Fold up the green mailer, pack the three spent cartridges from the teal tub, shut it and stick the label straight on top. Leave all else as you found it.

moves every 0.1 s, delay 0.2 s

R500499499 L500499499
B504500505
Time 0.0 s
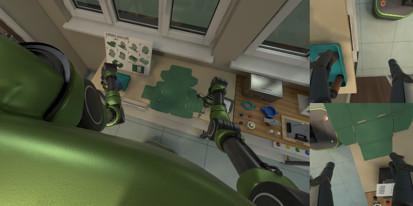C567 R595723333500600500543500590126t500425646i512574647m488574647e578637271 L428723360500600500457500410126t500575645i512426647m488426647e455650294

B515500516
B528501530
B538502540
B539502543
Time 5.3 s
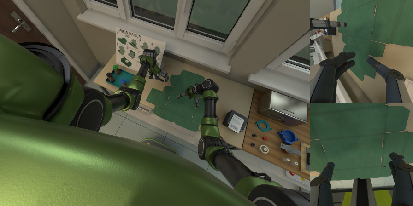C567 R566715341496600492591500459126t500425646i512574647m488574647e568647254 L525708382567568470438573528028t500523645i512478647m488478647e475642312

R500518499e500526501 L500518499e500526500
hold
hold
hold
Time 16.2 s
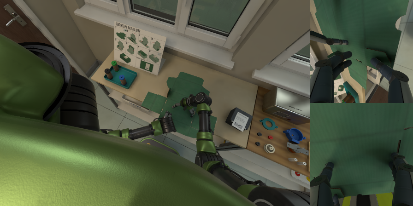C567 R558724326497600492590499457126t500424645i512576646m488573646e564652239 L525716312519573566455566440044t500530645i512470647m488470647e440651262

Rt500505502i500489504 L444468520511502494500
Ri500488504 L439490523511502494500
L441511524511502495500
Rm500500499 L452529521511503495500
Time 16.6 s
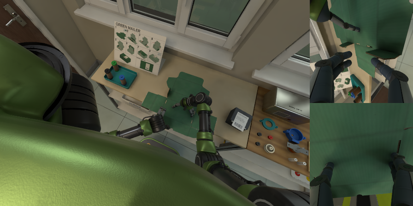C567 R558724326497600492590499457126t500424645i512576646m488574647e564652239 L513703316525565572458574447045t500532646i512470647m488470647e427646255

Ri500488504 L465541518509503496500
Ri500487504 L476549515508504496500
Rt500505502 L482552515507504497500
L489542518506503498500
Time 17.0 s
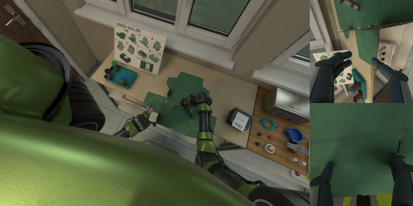C567 R558723326497600492590499457126t500424645i512575646m488574647e565652239 L497708324531555578461582457045t500532646i512470647m488470647e423639236

L499522525504503500500
L509497527502504505500
Ri500487504 L515476524501507511500
L519463516501510517500
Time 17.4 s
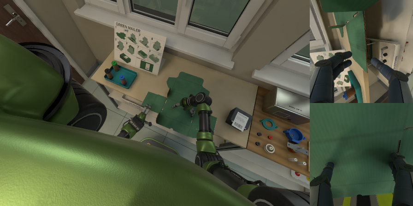C567 R558723326497600492590499457126t500424645i512575646m488574646e564652239 L493722330535548580462586465045t500532646i512470647m488470647e433641230

Rt500506502 L523457510502512520500
L528457503502513522500
Ri500486504 L532459497503513523500
Ri500486505 L536464490503514524500t500498499
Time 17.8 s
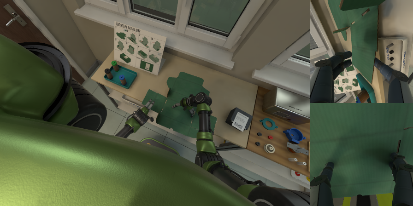C567 R558723326497600492590499457126t500424645i512575646m488574646e564652239 L498713336535553577446579470046t500533646i512470647m488470647e434644236

Rt500506503 L540470485503514524500
L543477481503514524500
R500506496i500485505 L545481479502514524500t500498500
L527488480501509516500
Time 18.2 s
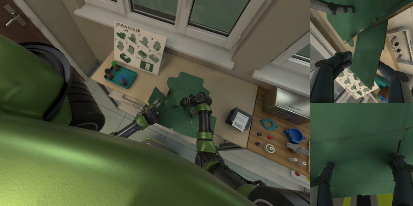C567 R558724326497600492590499457126t500424645i512575646m488574646e565652239 L509702334532559574424563483046t500532645i512470647m488470647e433647248

L495496485500501502500
L462507484499493489500
L442515478498489480500
L446515476498489481500
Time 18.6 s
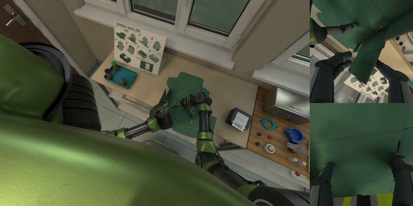C567 R558723326497600492590499457126t500424645i512574646m488574646e564652238 L518697328528564571412547493045t500531645i512470647m488470647e437650258

Rt500507503 L464510482
Lt500501500
L496502497500499498500
Rt500507502 L500501499
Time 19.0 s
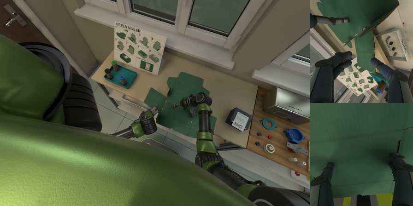C567 R559723326497600493590499457126t500424646i512574647m488574646e565652239 L502701322532560574424563483044t500531645i512470647m488470647e420642250

hold
hold
R500487496t500508501i500488502m500495500 L507493499493488495500t500504500i500496500m500496500
R500468497500499500500t500514500i500486500m500487500 L513485498486476489500t500512500i500487500m500487500
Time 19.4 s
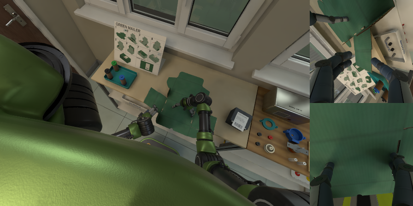C567 R558723326497600492590499457126t500425645i512574647m488574646e564652239 L501702321533559574425564482045t500532645i512470647m488470647e418641249

R503454498504493498500m500488500 L520479498480466484500t500520500i500480500m500480500
R507451500508486496500t500510499i500493498m500488500 L521477497478463482500t500525500i500475500m500475500
R512465500513475492500t500511500i500490499m500488500 L522478498478462481500t500525500i500473499m500473499
R516480501518467489500t500512500i500489500m500488500 L522481499479462480500t500522500i500479500m500479500
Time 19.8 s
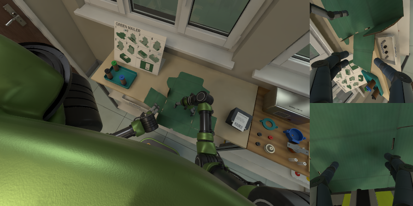C567 R558716325498600493591499458107t500437646i512560647m488562647e564653236 L503699320524565572437567460067t500542646i512459647m488459647e424644249

R519493501521461487500t500512500i500488500m500488500 L524487502481461480500
R521499502523459486500t500511500i500488500m500488500 L527493505481461480500t500509499i500491499m500491499
R522502502523458486500t500512500i500488500m500488500 L531501509481460483500
R522502502522457487500t500512500i500488500m500488500 L535508512480459486500t500502500i500497500m500497500
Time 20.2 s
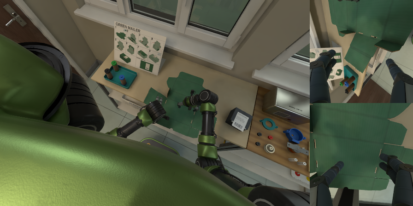C567 R564707326509598515600492494078t500452646i512547647m488547647e563654231 L511693320509579561483562423125t500572646i512430647m488430647e440650253

R523502501522456487500t500512500i500488500m500488500 L538513515479459489500i500499500m500499500
R523502501521456488500t500512500i500488500m500488500 L539517516478458491500
R523501501521456488500t500512500i500488500m500488500 L539519517478458492500
R523500501520455488500t500506498i500495499m500495499 L540520517477458492500
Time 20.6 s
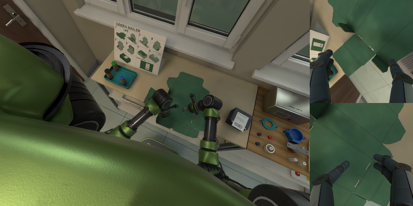C567 R571708328508590544590474536049t500466646i512533647m488533647e563654225 L522695324498590544529542414126t500575645i512426647m488426647e455654262

R524499501519455488500t500517495i500487497m500487497 L539521517477459492500
R524499501518454488500t500502500i500499500m500499500 L539523518477459492500
R525499501517454488500t500510497i500492498m500492498 L536530517478461493500
R525499501516453488500t500496502i500503501m500503501 L532538515480465494500
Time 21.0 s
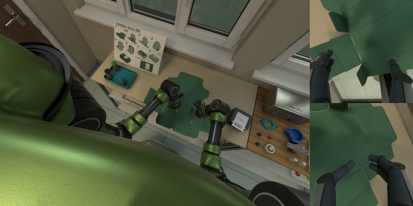C567 R578708329495579561564455563028t500478644i512523646m488523646e563654224 L533701328491598520565521427126t500575646i512426647m488426647e465654270

R526500501514453488500t500496502i500501501m500502501 L522545510486475496500
R526502502514453488500 L511548505
R526504502513453488500t500497501i500501501m500501501 L503542501
R527506502513453488500 L499531499
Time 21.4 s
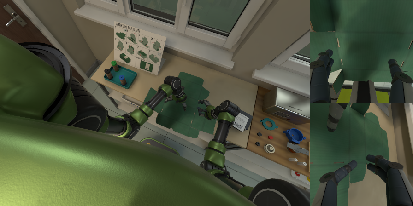C567 R586708329468568566514435575025t500479645i512521646m488522646e567653231 L544715333495600492591501458126t500575646i512426647m488426647e474652281

R528508501512452488500 L499517499
R529510501512452488500
R529512501512452488500
R528513500511455489500
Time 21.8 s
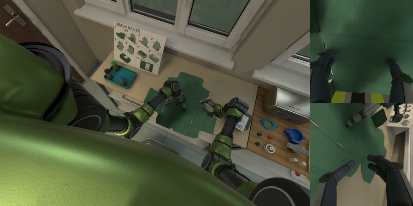C567 R595710330445565552469426560028t500477645i512522647m488522647e575651241 L545724333496600492592500460126t500575646i512425646m488426647e474652282

R521510500508467491500 Li500502501
hold
hold
Li500503501
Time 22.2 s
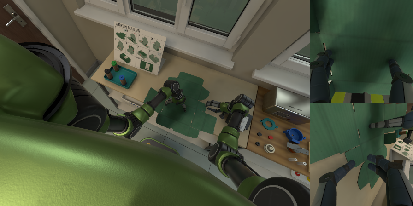C567 R603714330433567533441426532028t500477645i512522647m488522647e581648248 L545724334496600492592500460126t500575646i512425646m488426646e474652282

hold
Li500503502
Li500504502
hold
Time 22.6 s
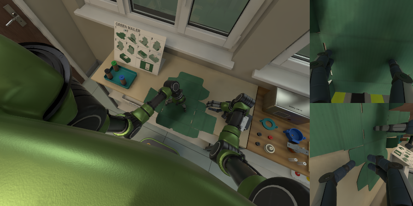C567 R604714330433568529438427527028t500477645i512522647m488522647e581648249 L545724334496600492592500460126t500575645i512425646m488426646e474652282

R499499499
hold
Li500504502
R499499500
Li500505502
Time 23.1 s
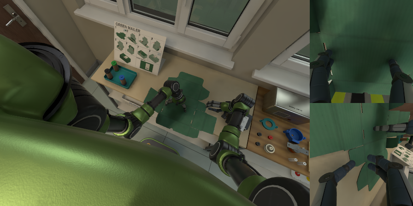C567 R604714330433568529438427527028t500477645i512522647m488522647e581648249 L545723334496600492592500460126t500575645i512425646m488426646e474652282

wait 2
R500506501
R500512501
R500518502 Li500506502
R499519502
R496514503
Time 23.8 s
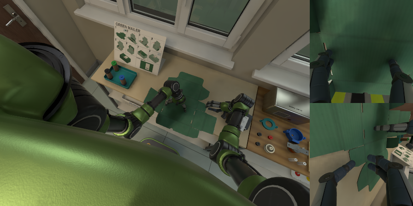C567 R604716330433568529438427527028t500477645i512522647m488522647e582647249 L545723334496600492592500460126t500575645i512425646m488426646e475652282

R492506504
R491494504
R492486503499500499500
R493479503 Li500507502
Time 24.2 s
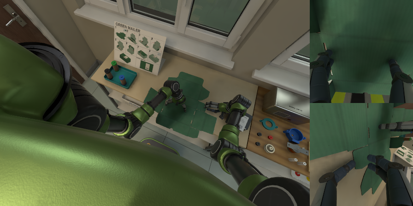C567 R603720331433568529438427527027t500478645i512522647m488522647e582647251 L545724334496600492592500460126t500575645i512425646m488426646e474652282

R491477503499500499500t500501500
R488477504500500499500
R485478505500500499500t500503500 Li500507503
R482480506500499499500t500504499 Li500508503
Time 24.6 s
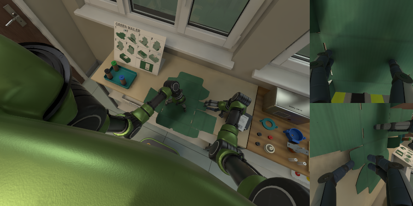C567 R600714332434569529437428528031t500474646i512522647m488522647e580648249 L545724334496600492592500460126t500575645i512425646m488426646e474652282

R478484508499499499500t500505499
R471490511499499499500t500505499
R463497515499500498500 Lt500499500i500509504
R457506517499500498500
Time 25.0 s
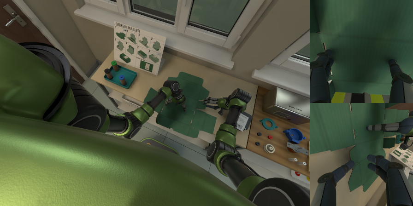C567 R597708334436571528435430528029t500476645i512522647m488522647e578648249 L545724334496600492592500460126t500575645i512425646m488426646e474652282

R454514518498500497500t500493503 Lm500501501
R458523517498500497500t500487505
R464530515498500497500t500482507
R473533511499500497500t500483506
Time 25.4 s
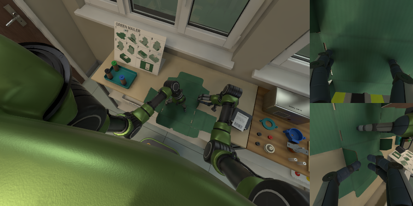C567 R585707339438573527433432529013t500492640i512522647m488522647e575649250 L545724334496600492592501460126t500575645i512425647m488426647e475652283

R481529507t500489503 Lm500500499
R489521503500500498500t500493501 Lt500498501i500509503
R496508500t500496500
R504489497500500502500t500494501
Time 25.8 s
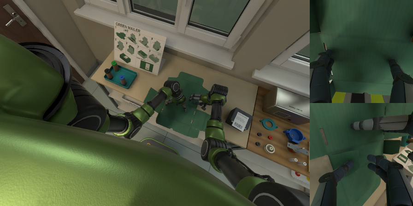C567 R575717343440576526431435530032t500473647i512522647m488522647e571648253 L545723334496600492592501460126t500576645i512426647m488426647e475652282

R514469493501500504500 Lt500498501
R524450487502502505500
R529443480503505504500t500499500
R523458465506517502500t500503499
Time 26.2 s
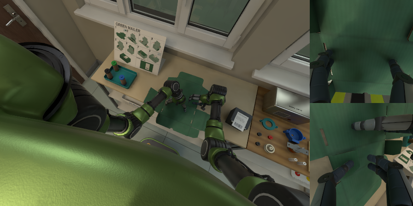C567 R577713342440575526431434530034t500471647i512522647m488522647e572648251 L545723333496600492592501460126t500576645i512426646m488426646e475652282

R515479451509530499500t500506499 L498504497
R506500439511541497500 L496504492500503499500
R500511435512546496500 L494504486500504499500t500497502
R497516433512548496500 Li500510504
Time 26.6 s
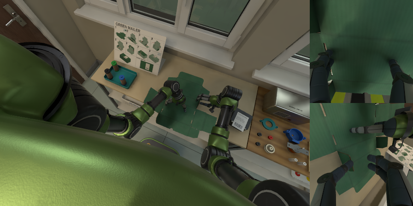C567 R585701332446572543439431539031t500474646i512522647m488522647e567653232 L545723333496600492592501460126t500576645i512426646m488426646e474652281

R496518433512549497500 L496505492499503500500
R496518433512548497500 Li500510503
R496518434512547498500 L498505498
R498517436511544499500
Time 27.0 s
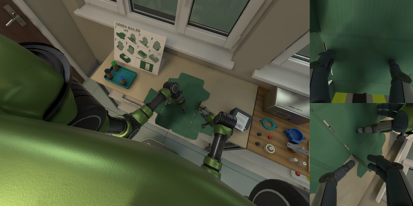C567 R585706314475567570458428555029t500476646i512522647m488522647e555653207 L544723331496600493590500457126t500576646i512426647m488426646e473653280

R499516438511541500500
R500516441511538500500
R501515446511534501500
R501511462508524501500 Lt500496501
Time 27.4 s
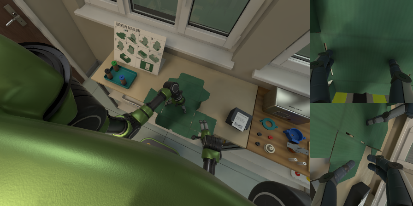C567 R585712292519557580489420559029t500476646i512522647m488522647e550642176 L545723332496600493590500457126t500576646i512426646m488426646e474653281

R501506479
hold
R500500498
R500500500500501500500 Li500510504
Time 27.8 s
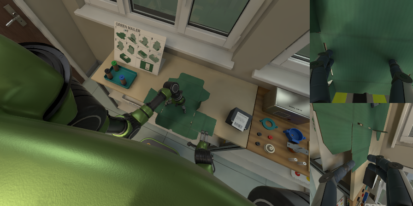C567 R586715280538550577504415553029t500476646i512522647m488522647e555638168 L544724332496600493590500457126t500576645i512426646m488426646e473653281

hold
Lt500496502
hold
R499509500t500493499i500508500m500508500
